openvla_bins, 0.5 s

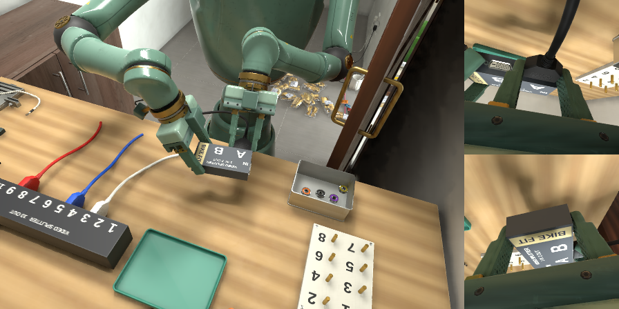R -63 3 664, 39 67 63, 18 -72 67, 66. L 24 -23 688, -17 98 11, 98 18 -7, 39. Camera 607, 6 -67 -74

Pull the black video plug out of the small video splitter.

128 128 128 128 128 128 130 128 117 138 133 117 115 1
